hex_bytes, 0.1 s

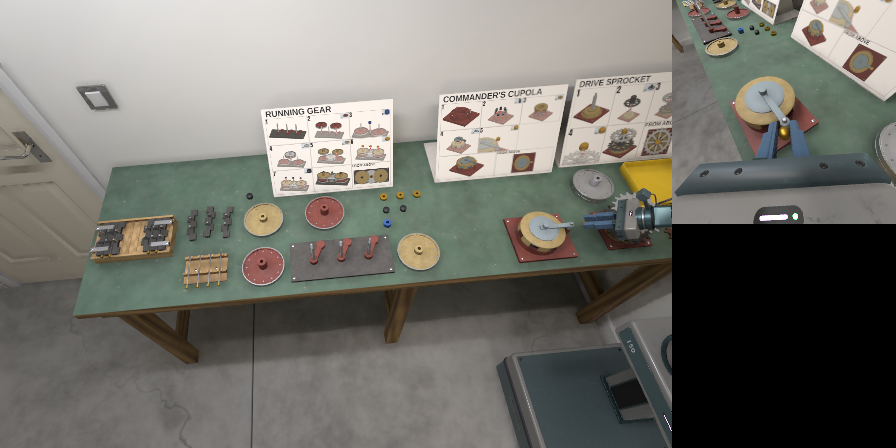R 726 1017 640, -71 62 33, 42 0 91, 17. Base. Camera 1127, -2 84 53, 100 3 0

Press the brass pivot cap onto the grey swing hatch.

80B80181E800800800FFF800800800
